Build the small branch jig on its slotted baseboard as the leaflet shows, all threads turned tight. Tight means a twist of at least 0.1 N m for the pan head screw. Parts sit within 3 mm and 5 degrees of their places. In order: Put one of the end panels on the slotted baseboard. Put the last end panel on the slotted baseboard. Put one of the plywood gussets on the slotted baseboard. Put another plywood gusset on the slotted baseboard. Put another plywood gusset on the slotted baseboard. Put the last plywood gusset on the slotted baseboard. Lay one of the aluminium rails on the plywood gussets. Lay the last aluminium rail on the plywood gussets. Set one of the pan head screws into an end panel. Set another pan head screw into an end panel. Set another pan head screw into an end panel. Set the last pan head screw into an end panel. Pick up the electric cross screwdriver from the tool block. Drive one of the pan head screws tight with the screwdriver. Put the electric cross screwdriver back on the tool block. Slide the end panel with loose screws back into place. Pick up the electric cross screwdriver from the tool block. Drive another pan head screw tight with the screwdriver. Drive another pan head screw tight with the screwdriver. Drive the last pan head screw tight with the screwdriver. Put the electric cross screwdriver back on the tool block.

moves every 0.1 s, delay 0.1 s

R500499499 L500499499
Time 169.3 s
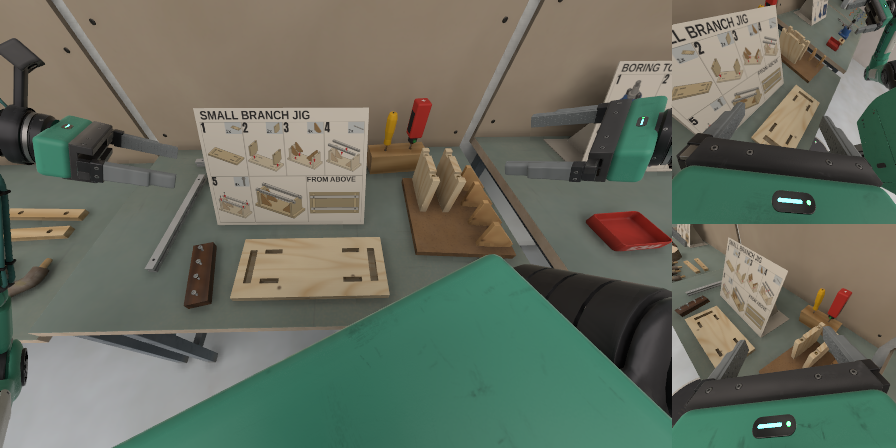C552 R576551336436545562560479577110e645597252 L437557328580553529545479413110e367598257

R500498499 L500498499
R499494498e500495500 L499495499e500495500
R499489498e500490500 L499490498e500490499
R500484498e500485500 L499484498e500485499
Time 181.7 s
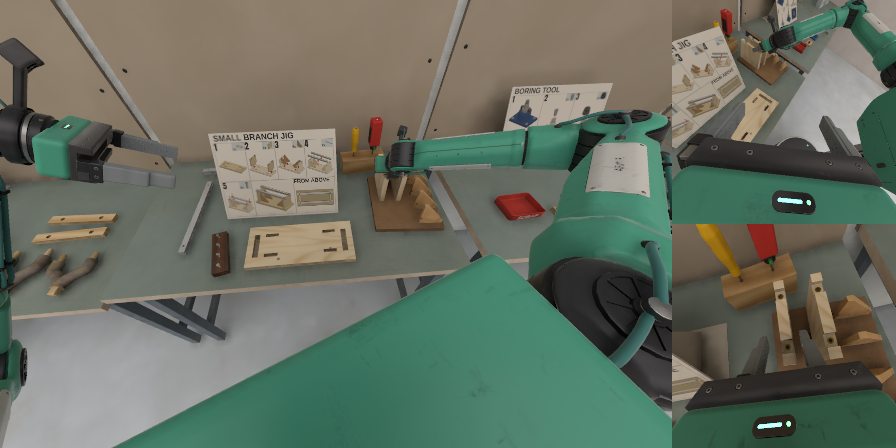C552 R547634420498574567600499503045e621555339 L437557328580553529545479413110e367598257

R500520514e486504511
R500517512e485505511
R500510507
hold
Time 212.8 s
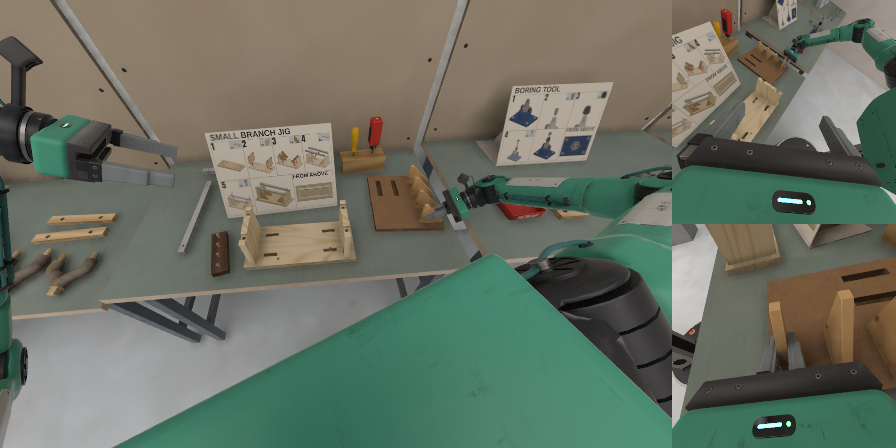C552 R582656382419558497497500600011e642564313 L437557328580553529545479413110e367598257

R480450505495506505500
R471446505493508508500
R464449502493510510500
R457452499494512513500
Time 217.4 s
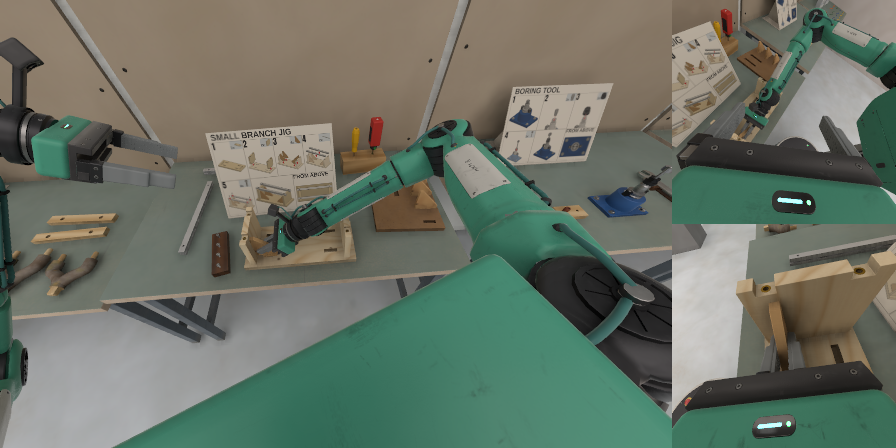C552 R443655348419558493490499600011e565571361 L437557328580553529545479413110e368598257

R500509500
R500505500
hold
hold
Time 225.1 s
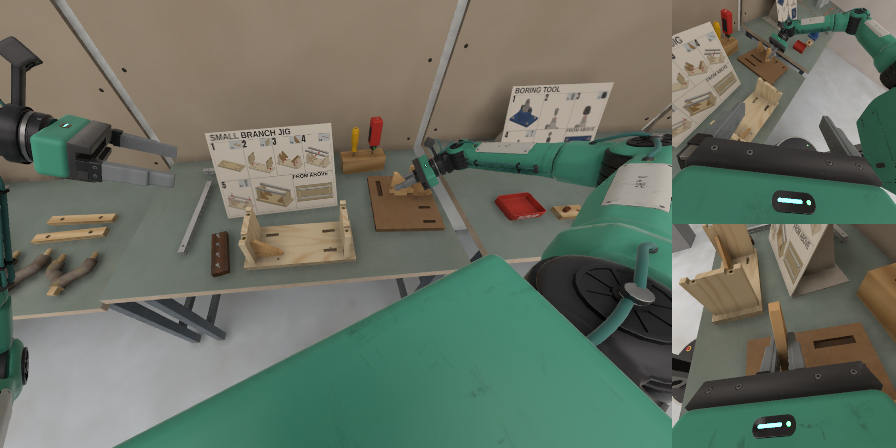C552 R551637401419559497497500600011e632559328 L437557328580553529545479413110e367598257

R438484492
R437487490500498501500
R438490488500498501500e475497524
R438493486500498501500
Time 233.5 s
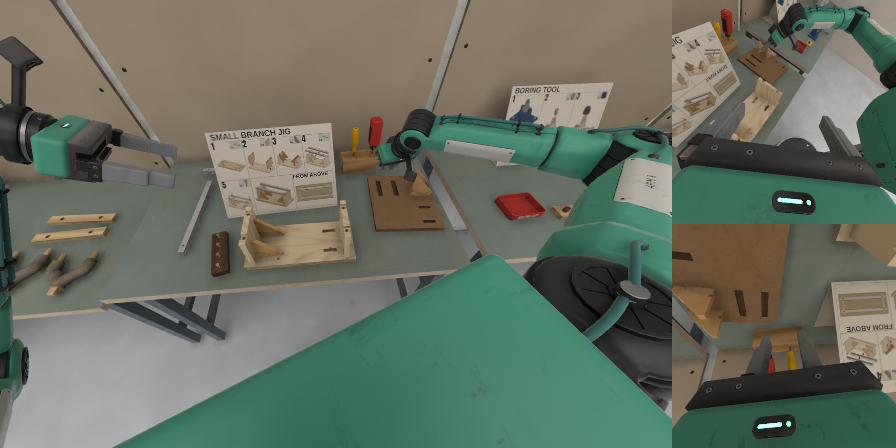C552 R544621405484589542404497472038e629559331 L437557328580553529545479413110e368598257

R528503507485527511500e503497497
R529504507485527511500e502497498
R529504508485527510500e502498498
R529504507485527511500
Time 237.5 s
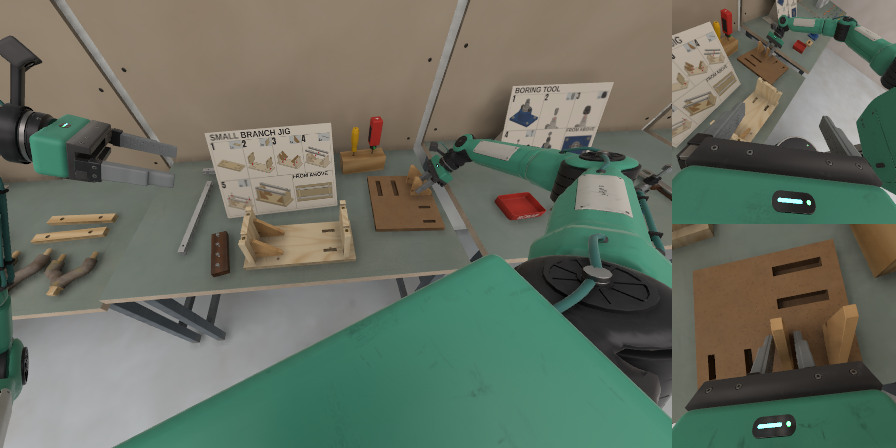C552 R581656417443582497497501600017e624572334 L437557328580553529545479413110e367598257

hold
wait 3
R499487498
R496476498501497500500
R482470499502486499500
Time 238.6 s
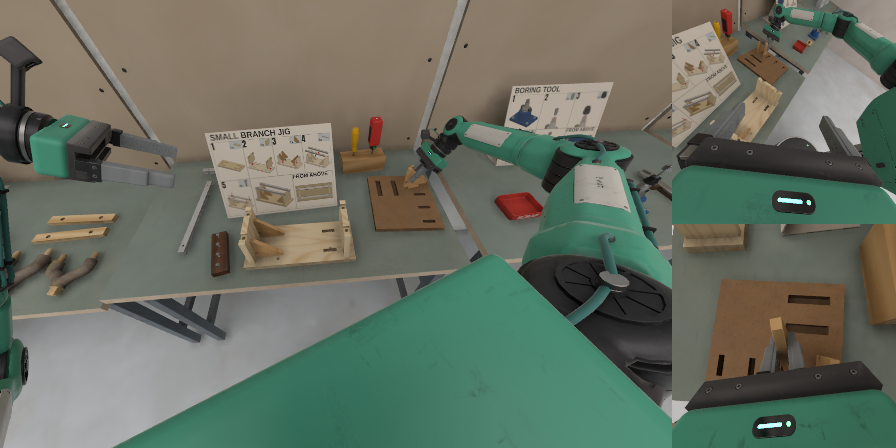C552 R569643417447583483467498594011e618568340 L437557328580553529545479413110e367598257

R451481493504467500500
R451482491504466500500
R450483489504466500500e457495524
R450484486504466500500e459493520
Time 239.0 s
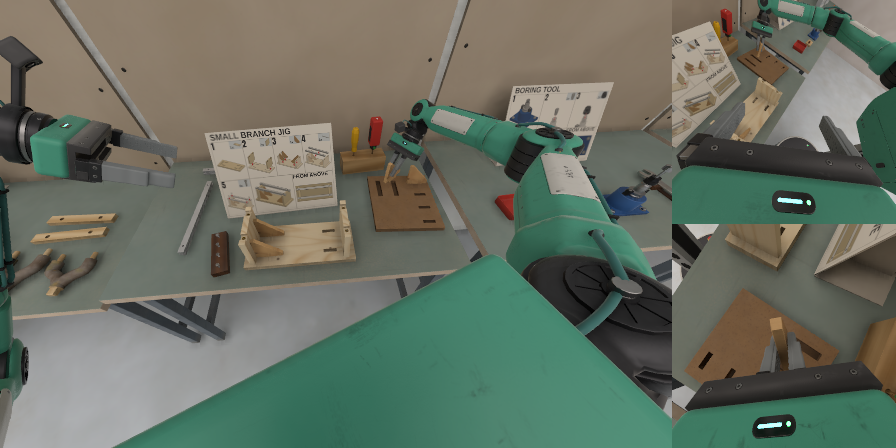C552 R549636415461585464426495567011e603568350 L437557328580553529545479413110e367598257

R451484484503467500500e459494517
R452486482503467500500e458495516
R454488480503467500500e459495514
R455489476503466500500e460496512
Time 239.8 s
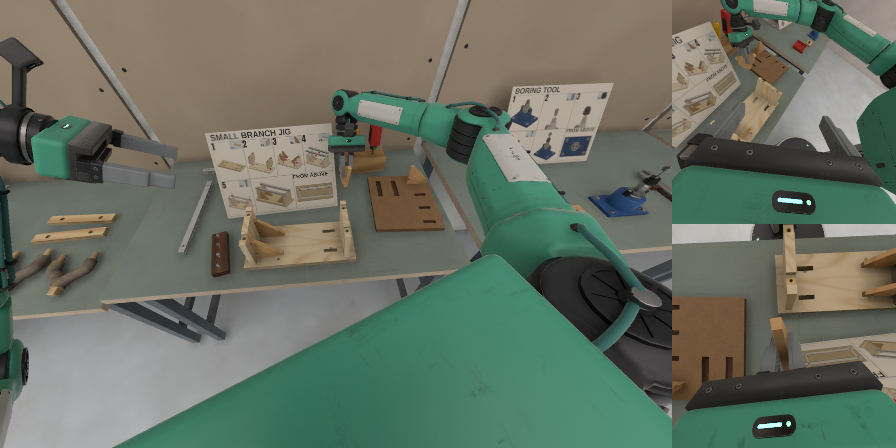C552 R510626399505588454404492474011e574563361 L437557328580553529545479413110e368598257

R468501460501467498500
R473505457502467498500
R479509455501467497500e476499501
R485514453501467497500e477495501
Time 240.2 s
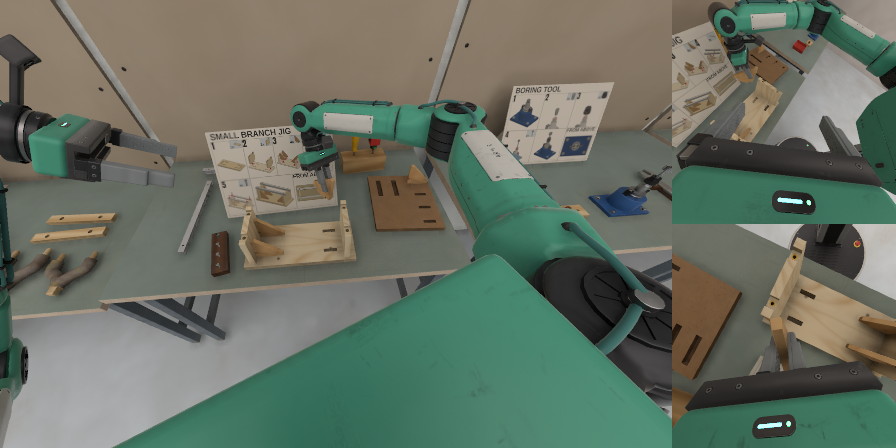C552 R496627383529589464428495431011e563562362 L437556328580553529545479413110e368598257

R492517454501467496500e478491501
R500521454500467495500e481497500
R507523457500468494500e484505499
R515524466500470494500e488508499
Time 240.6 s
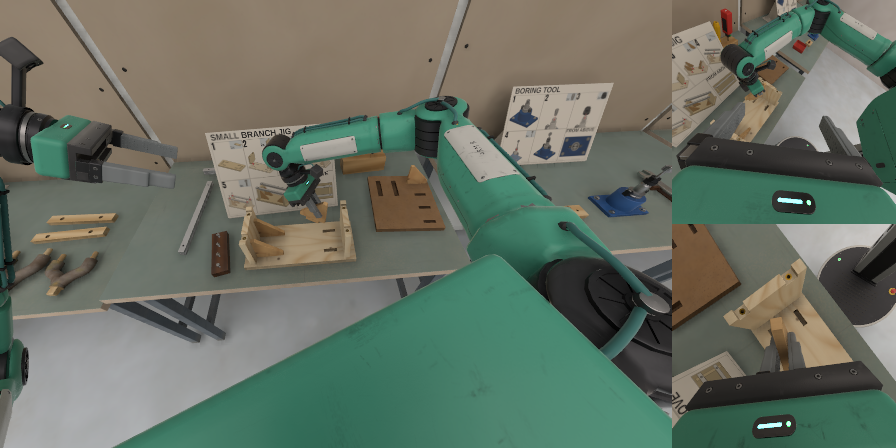C552 R492635364547587484469499405011e555560363 L437557328580553529545479413110e368598257

R521526475501473494500e493509499
R522526486500483496500e500511499
R520525494500492498500
R513516499
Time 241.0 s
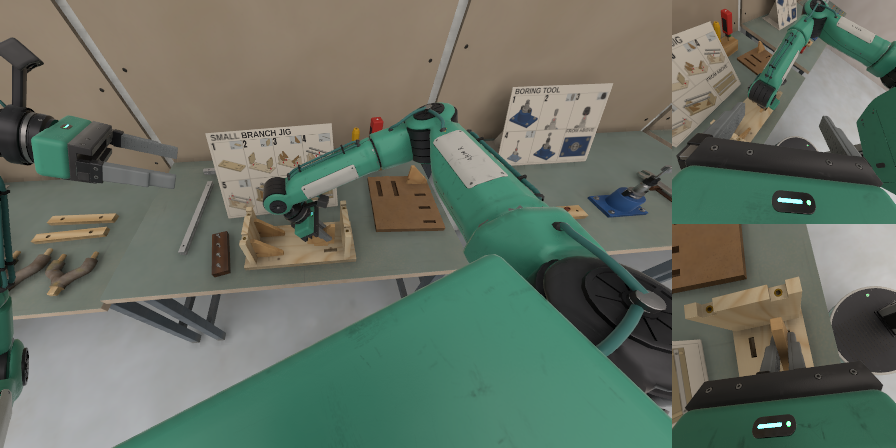C552 R499646353557582504506500400011e553564363 L437557328580553529545479413110e368598257

R505505500500499500500
hold
hold
hold
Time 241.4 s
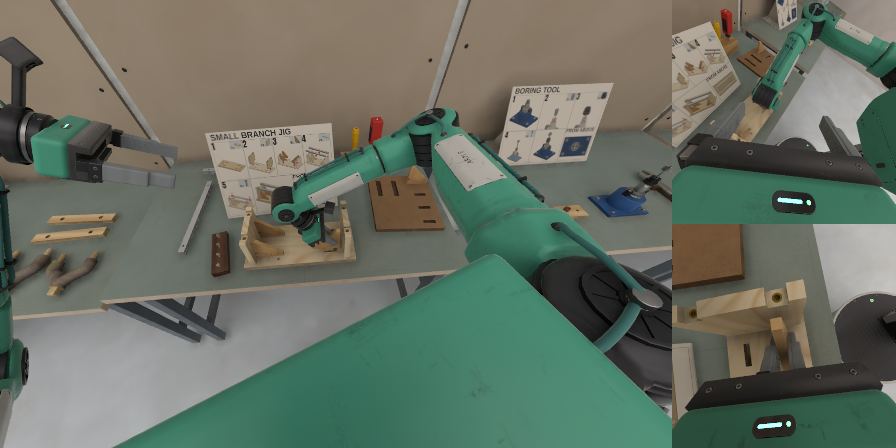C552 R502650353557582505509500400011e554566362 L437557328580553529545479413110e368598257

hold
R501500500
hold
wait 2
R506501500501500499500
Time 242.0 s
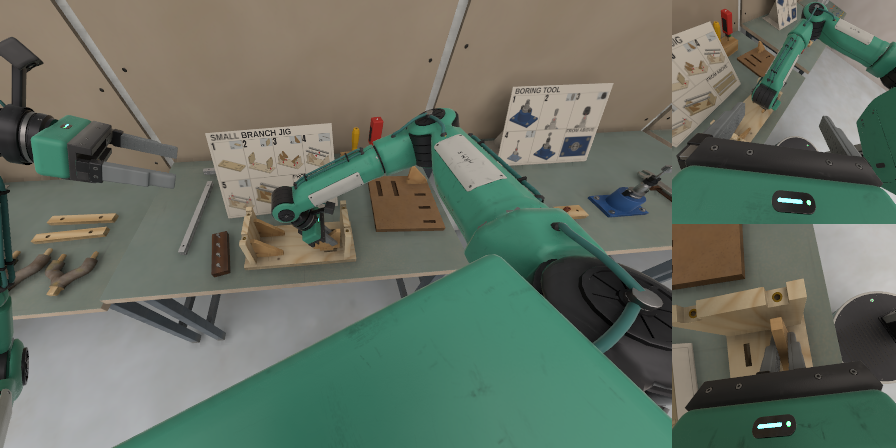C552 R502650353557582505509500400011e554566362 L437557328580553529545479413110e368598257

R511504500
R509507500
R504508500
R501509500
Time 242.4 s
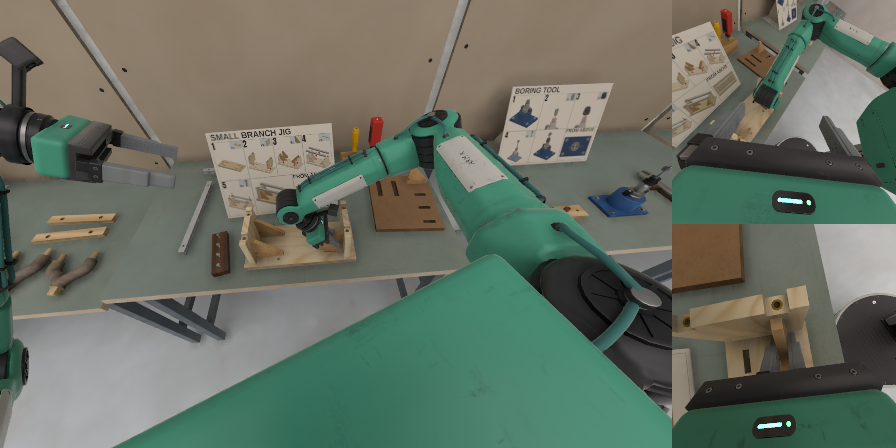C552 R505653353558581505509500400011e556566362 L437557328580553529545479413110e368598257

R501509500
R501506500
hold
hold
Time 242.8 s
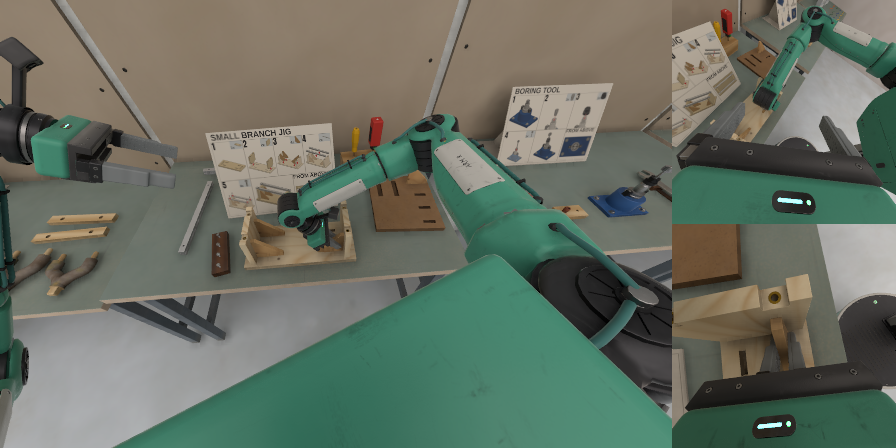C552 R505656354558581505509500400011e556569362 L437557328580553529545479413110e368598257

R501501500500500500527
hold
hold
hold
hold
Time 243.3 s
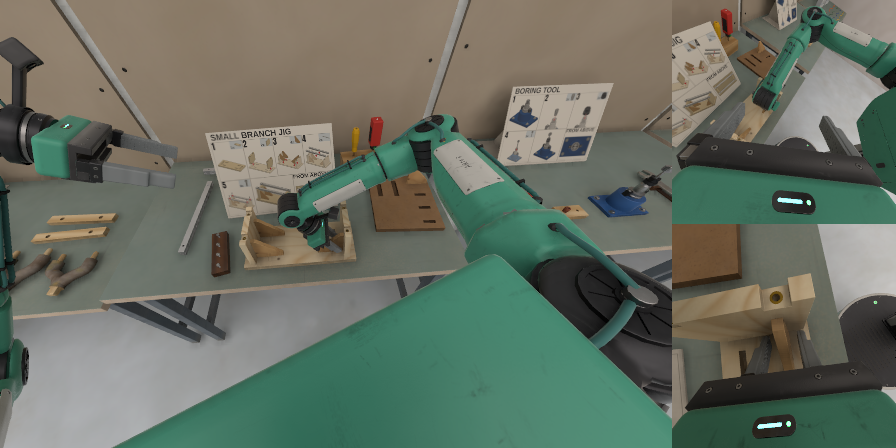C552 R505656354558581505509500400038e556569362 L437557328580553529545479413110e368598257

hold
R500499499
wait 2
R495484498
R490467498501501501500
R488455499503509503500e499475503
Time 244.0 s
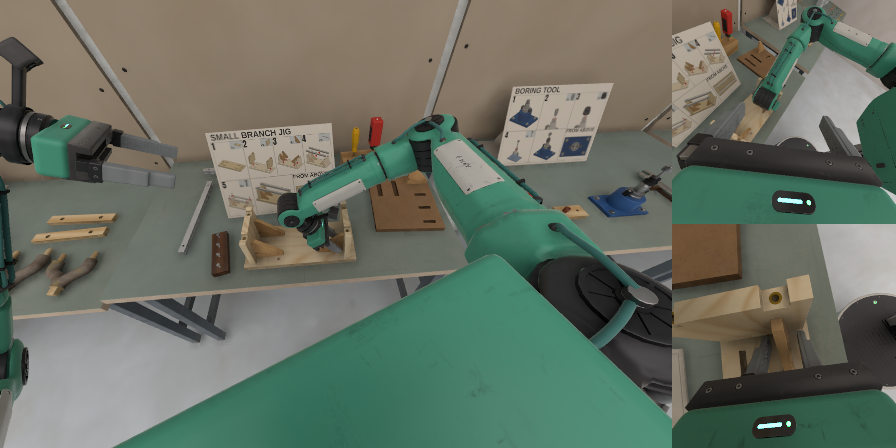C552 R505654353558581505509500400038e555568362 L437557328580553529545479413110e368598257

R491453502504518506500e505464503
R498452508504525508500e518463502
R508455515504528508500e532472499
R520462523504530507500e542482497
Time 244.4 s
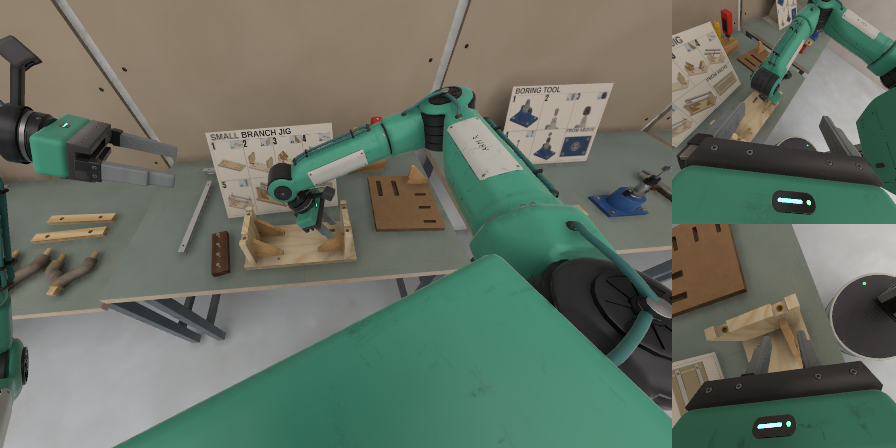C552 R501635355552585497486505401038e559554363 L437557328580552529545479413110e368598257

R528469529504531506500e546489494
R534477532503532505500e547491491
R537484533502532504500e543498490
R538487535502532503500e539497489
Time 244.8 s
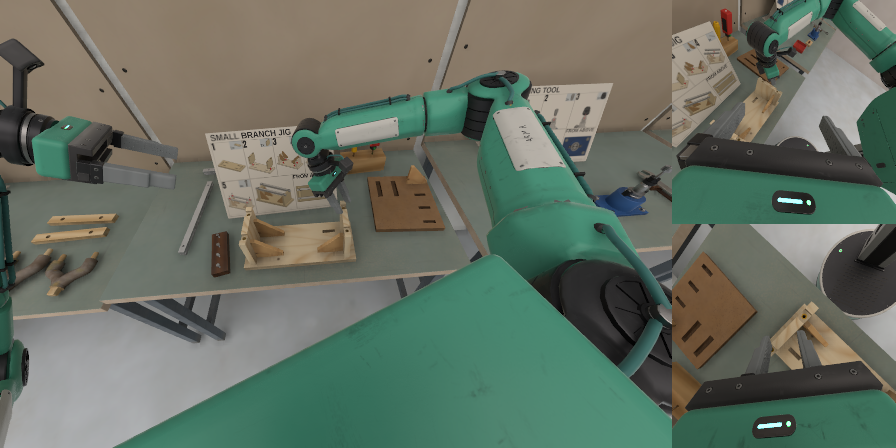C552 R511621366539590482444507418038e578547361 L437556328580553529545479413110e368598257

R539492533502531501500
R539495533503531500500
R538495533503532500500
R537498532503532500500
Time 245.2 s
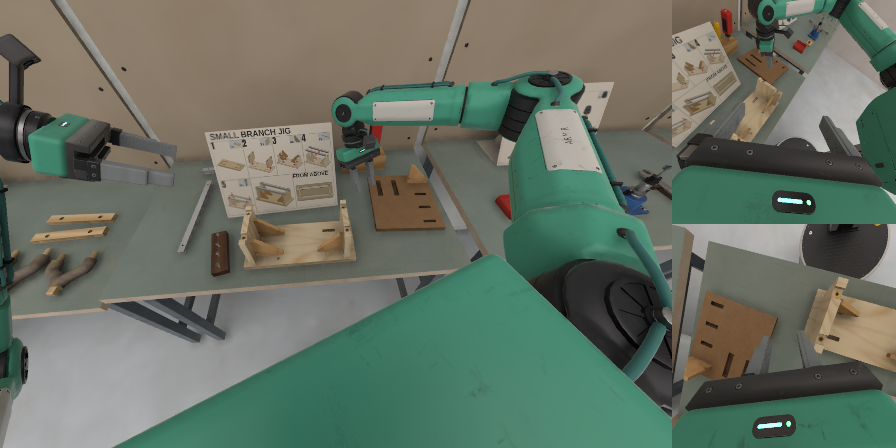C552 R527617381525592470413508452038e594547355 L437556328580553529545479413110e368598257

R537500531503531500500e522502489
R536502530504531501500e518500491
R535503530504531501500
R534503530504531501500
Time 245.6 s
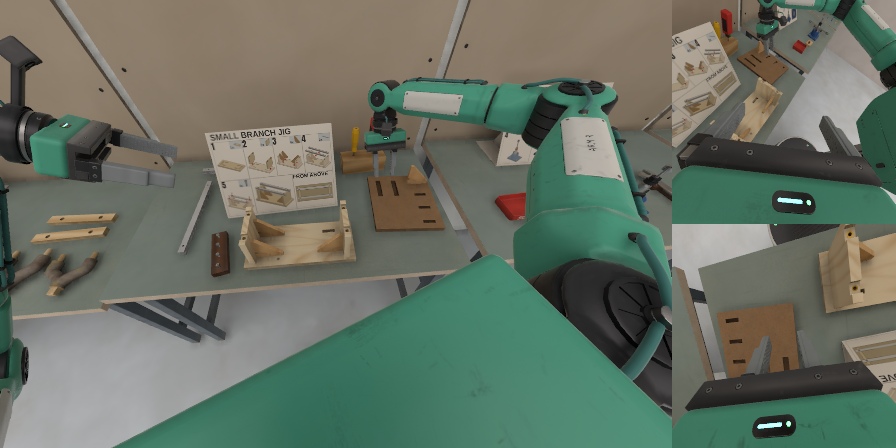C552 R543618395509594466400509497038e605548350 L437557328580553529545479413110e368598257

R533504530504531501500
R533506530504532501500
R533507530503532502500
R532508530503531502500
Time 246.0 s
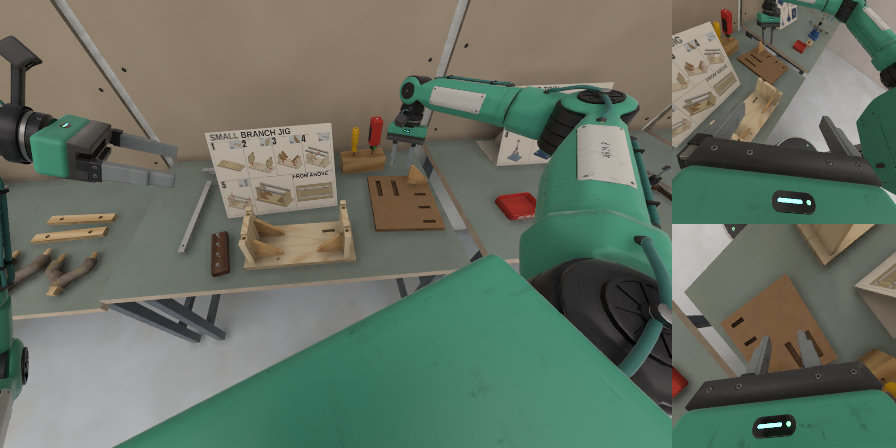C552 R557621408493595471410506543038e611551347 L437557328580553529545479413110e368598257

R532509529503532502500
R531511529503532503500
R532514529502532503500
R530517528501531503500
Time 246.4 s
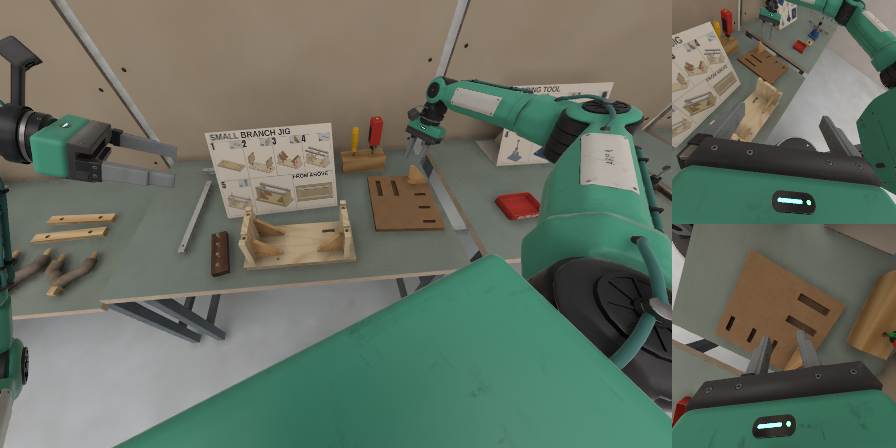C552 R571625421478596481439502579038e614554344 L437557328580553529545479413110e368598257

R526520526501530503500
R519521521501527503500
R513521515500522503500
R507518509499517502500
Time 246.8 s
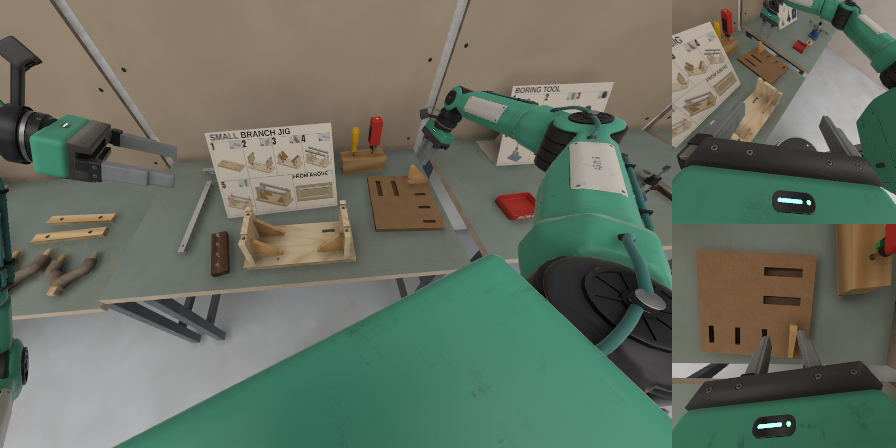C552 R583634432469595494478499598038e613559345 L437557328580553529545479413110e367598257

R503513505500512501500e494506504
R501506502501506501500e496502503
hold
R500498498500500500500
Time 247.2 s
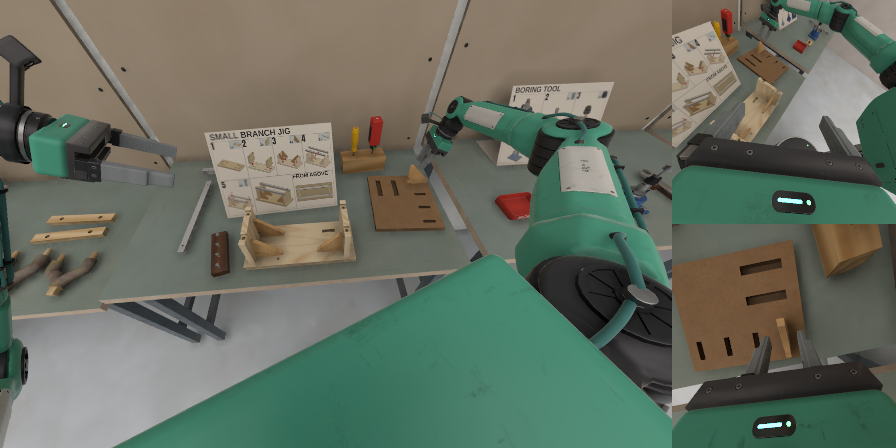C552 R585640435466594499497500600038e612562346 L437556328580553529545479413110e367598257

hold
R499500498
R497509498500500499500
R495519497499500498500
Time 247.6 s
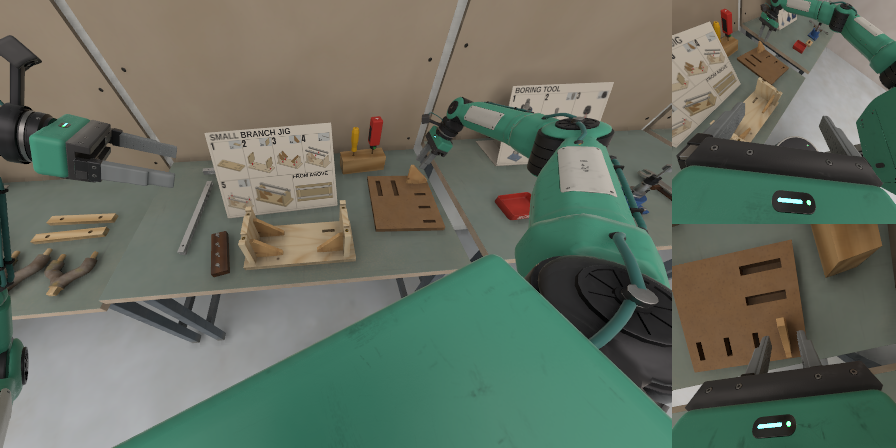C552 R585640435466594499497500600038e612562346 L437557328580553529545479413110e367598257

R494523497
R494522497
R496520498
R496518498
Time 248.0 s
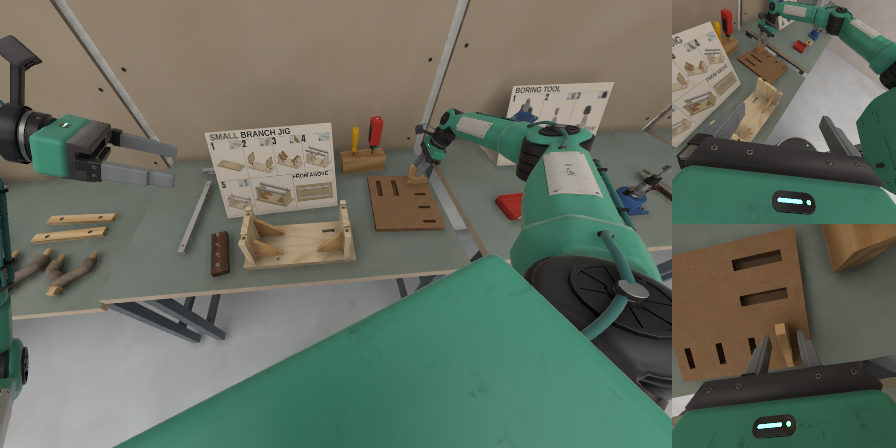C552 R583650434467594498497501600038e609566347 L437557328580553529545479413110e368598257

R497511498
R499503498
hold
R499498499500500500462
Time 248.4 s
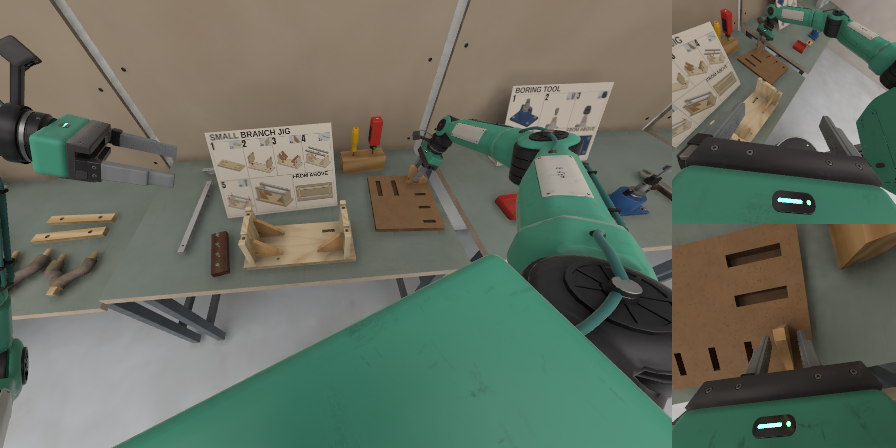C552 R582655434467594498497501600038e607569348 L437557328580553529545479413110e368598257

hold
hold
hold
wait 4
R499498497
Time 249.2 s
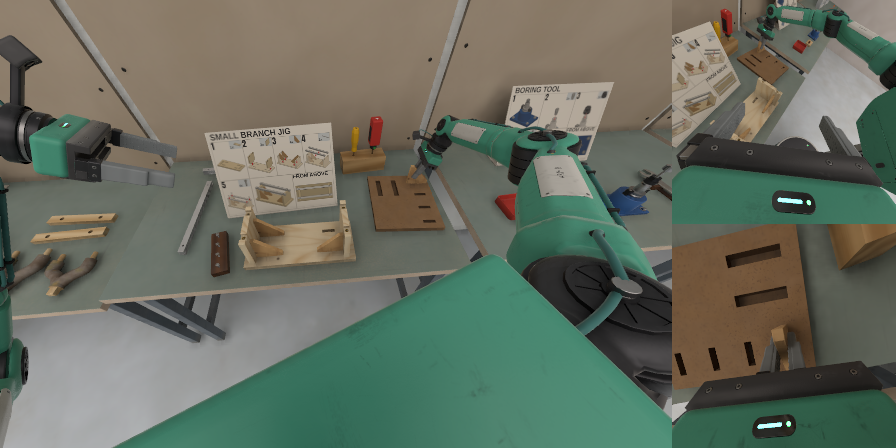C552 R582655434467594498497501600011e606569348 L437557328580553529545479413110e368598257

hold
hold
hold
R499487497
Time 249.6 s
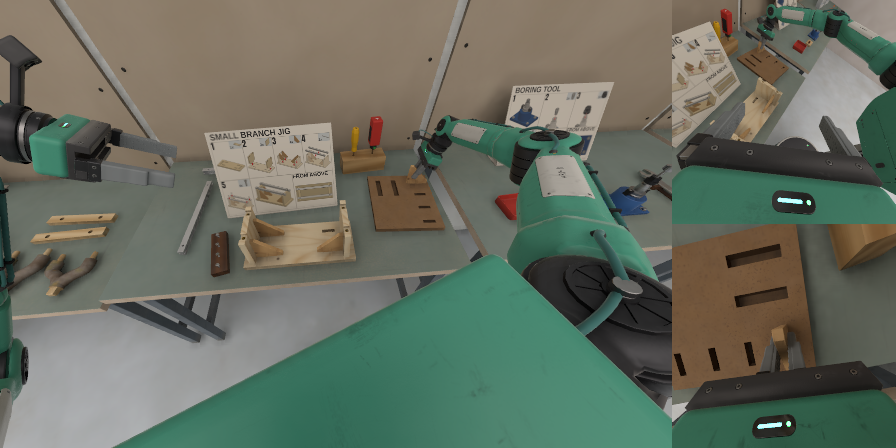C552 R582655434467594499497500600011e607569348 L437557328580553529545479413110e367598257

R496476496500497500500
R482472492501486499500e498486504
R467477487502474498500e490488509
R458481483502468497500e487491510
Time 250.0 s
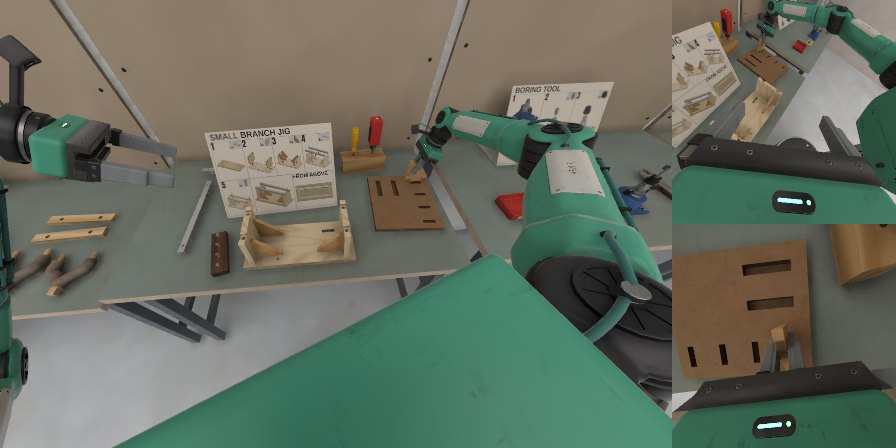C552 R577647432469595495483500599011e608565347 L437556328580553529545479413110e367598257

R456484481502467497500e487492508
R456485479502466498500e486491508
R456484478502466498500
R456485476502466498500
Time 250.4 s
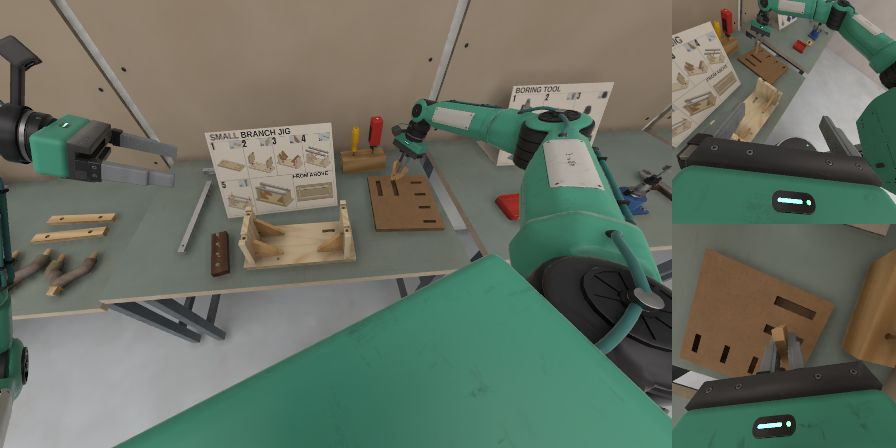C552 R559641425477596484439498579011e605560350 L437557328580553529545479413110e368598257

R455486476502467498500
R456486476501467499500
R457487475501467499500e478494511
R458488474501466499500e476493511 Le500499500
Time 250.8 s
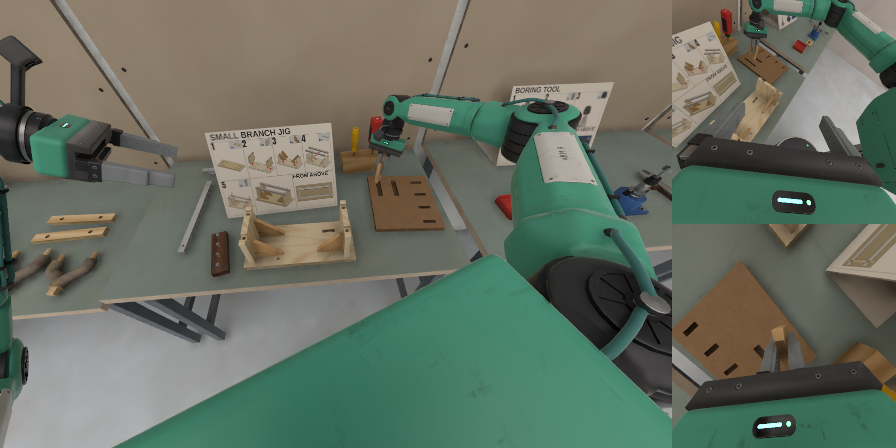C552 R540635416489597477409499540011e599558353 L437557328580553529545479413110e368598257

R458488474501466499500e474493511
R459488473500467499500
R460490473500467499500
R461491473500466499500
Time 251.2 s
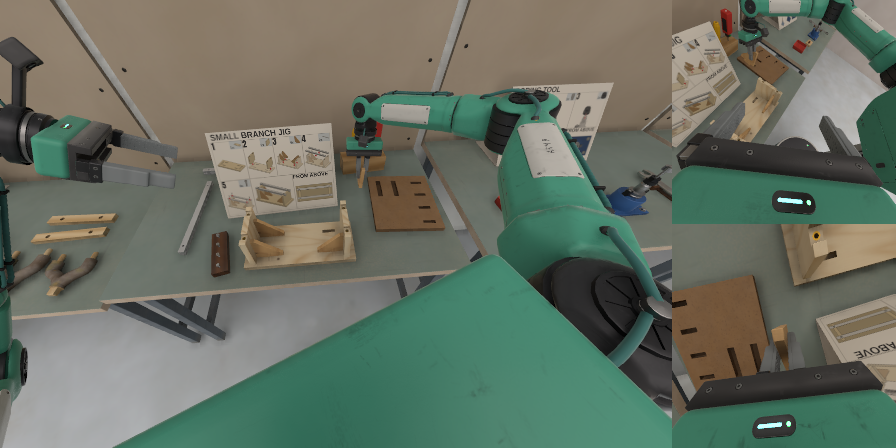C552 R523631405502597476400500492011e590555357 L437557328580553529545479413110e368598257

R462492473500467499500e470496510
R464493472500467499500e469493508
R465494471500467499500
R466497470500467499500
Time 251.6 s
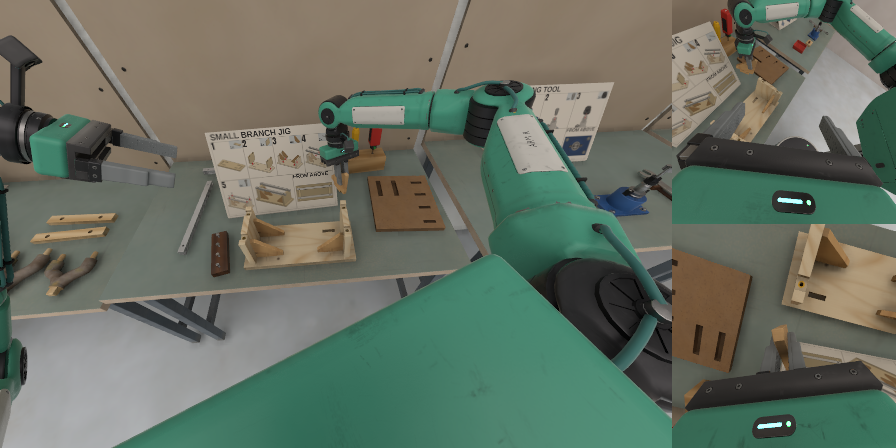C552 R507628394515597479416501445011e579552360 L437557328580553529545479413110e368598257

R468500469500466498500
R472504468499467497500
R476509467499467497500e472502503
R486517469499467497500e478503502
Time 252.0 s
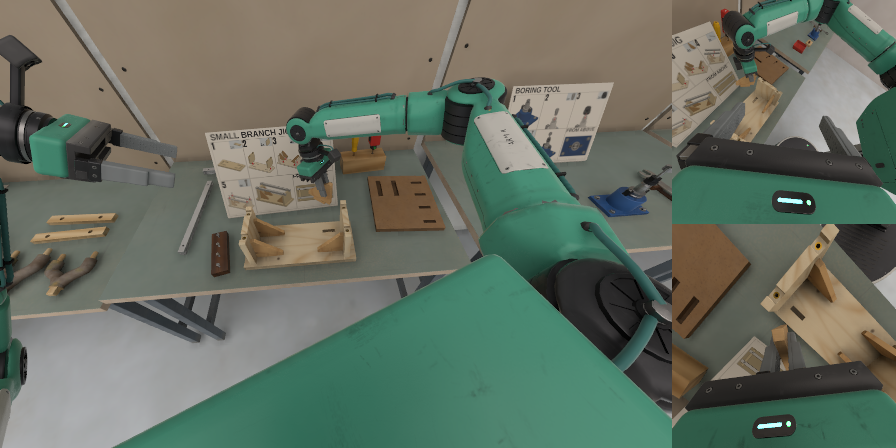C552 R494629382526596488452502412011e568552363 L437557328580553529545479413110e368598257

R497523473499467497500e485505502
R508528481498470497500
R515530489498473497500
R519530496499483498500
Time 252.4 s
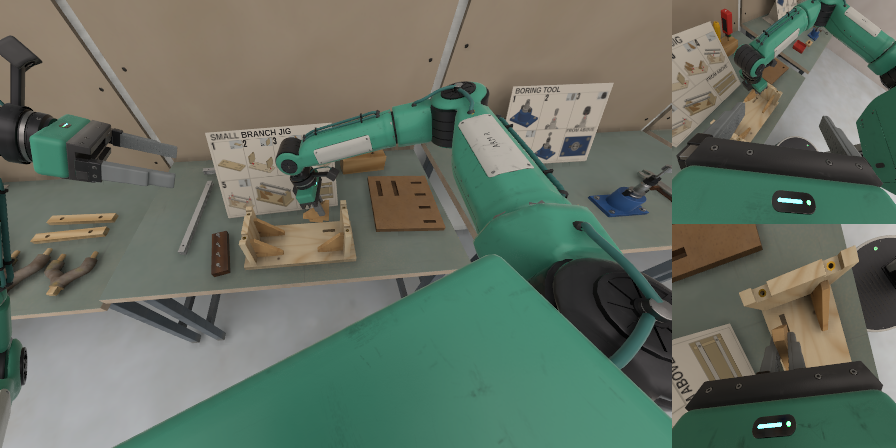C552 R494639372533594499497500400011e562554363 L437557328580553529545479413110e368598257

R519528499500492499500
R512516501
R504505499500499500500
hold
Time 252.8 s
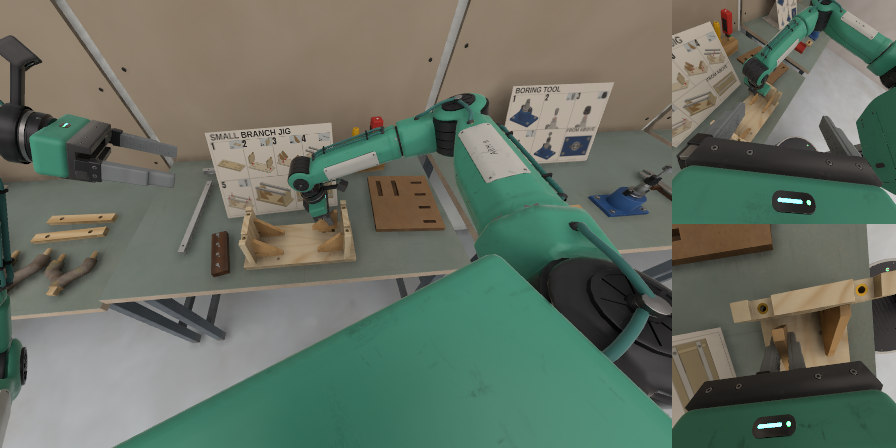C552 R499649372534594503509500400011e565559363 L437557328580553529545479413110e368598257

R500498499
hold
hold
R501499500
R502499500
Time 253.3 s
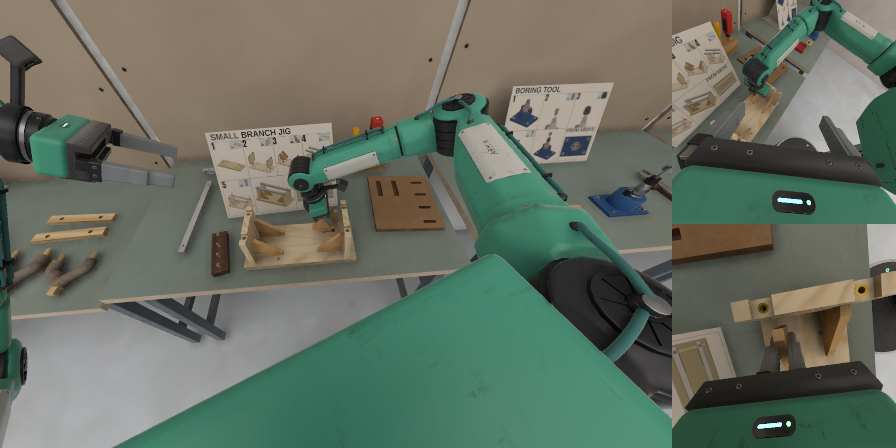C552 R499649372534594503509499400011e565559363 L437557328580553529545479413110e368598257

hold
hold
hold
R505502502
R509505504501500499500
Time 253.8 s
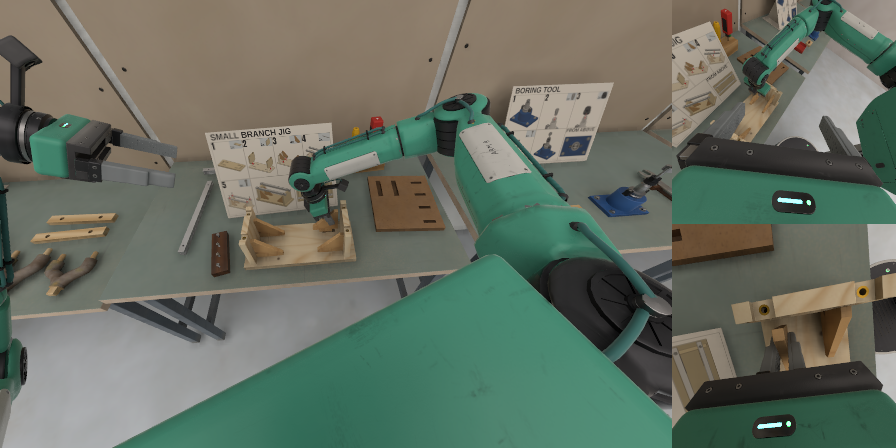C552 R500649372534594503509500400011e566559363 L437557328580553529545479413110e368598257

R508507503
R503508500
R501509499
R501510500e496505500
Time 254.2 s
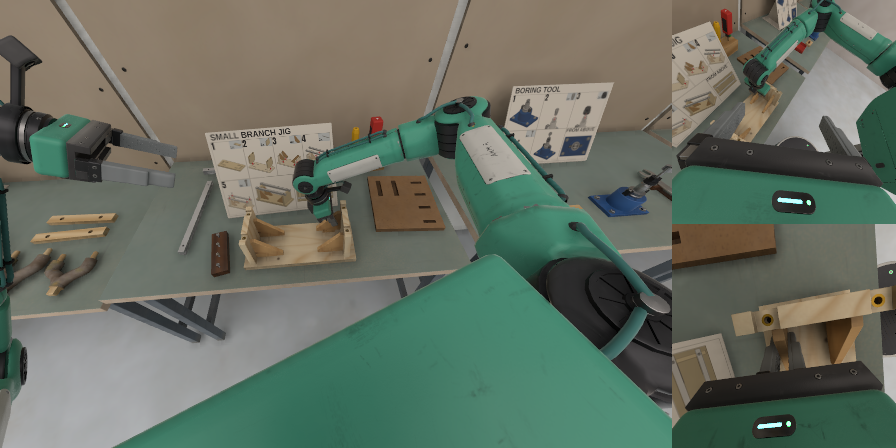C552 R502652373535593503509500400011e567560363 L437557328580553529545479413110e368598257

R501507500e496503500
Re498501500
hold
hold
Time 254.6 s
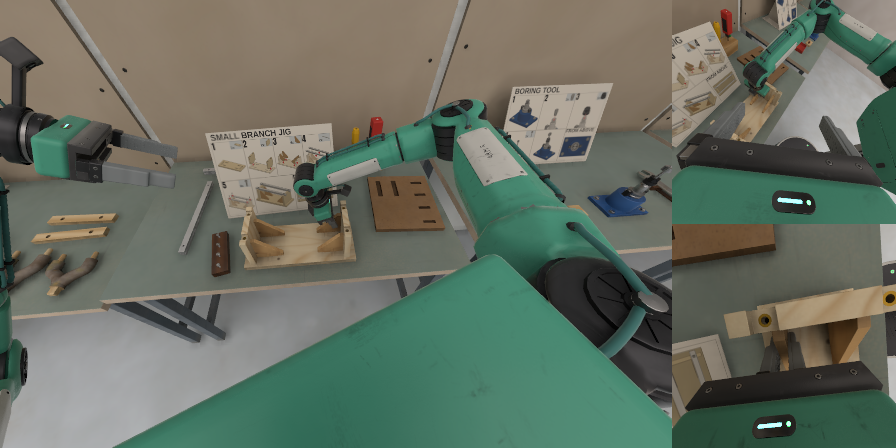C552 R503655373535593503509500400011e566561363 L437557328580553529545479413110e368598257

R500501499500500500527
hold
hold
hold
R501498499
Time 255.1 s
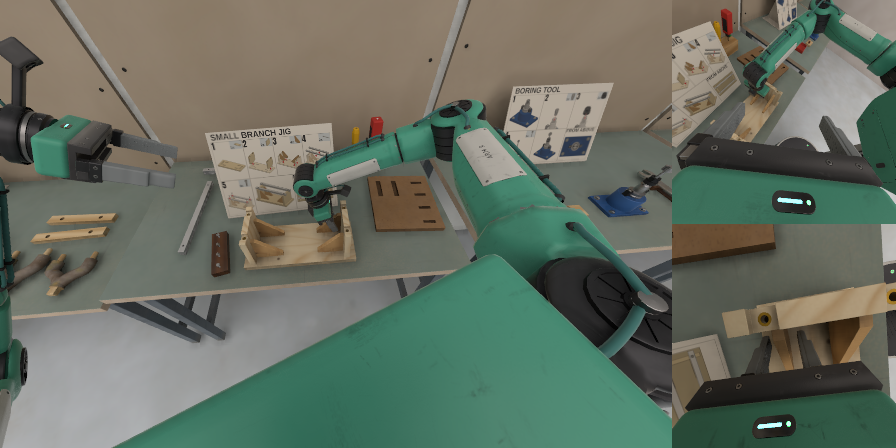C552 R502655373536593503509500400038e566562362 L437557328580553529545479413110e368598257

hold
hold
hold
R498485499 L489517512500495501489
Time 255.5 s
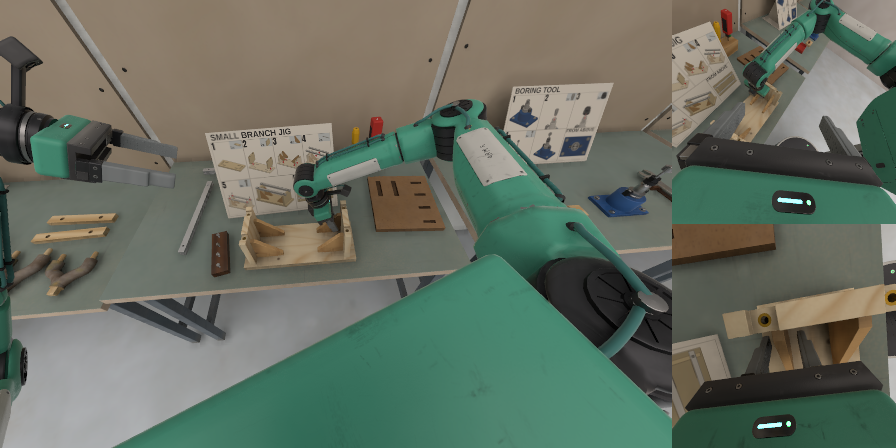C552 R503655373535593503509500400038e566561362 L437557328580553529545479413110e368598257

R495469498 L477535524501491502479
R492457499e501477501 L472544528501487502500
R493453499500499500500 L472545528502485503490
R499450501499498501500 L472545528501484504500
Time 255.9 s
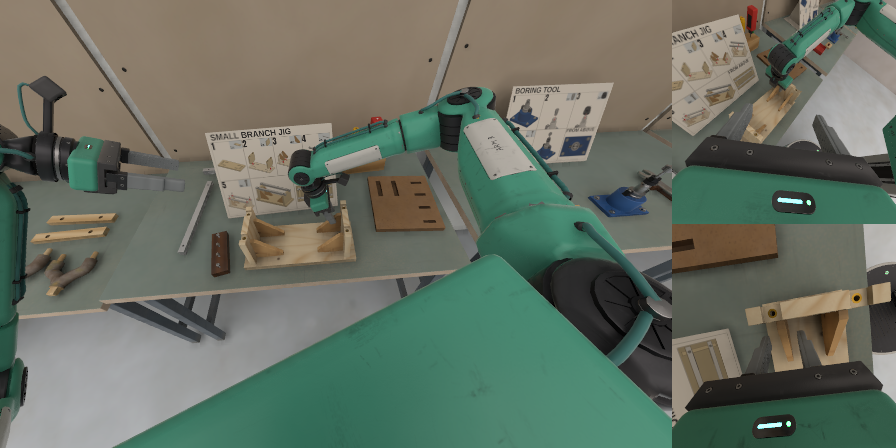C552 R500642373535594504510500400038e567556363 L428571337574554541558481420080e368603251

R507452505498497502500 L472544528501484504490
R524468512498498502500 L473544528501484504500
R538489518499498502500e535493493 L472544528501484504490
R545509520500500501500e535501492 L471544528500484504500e509515493
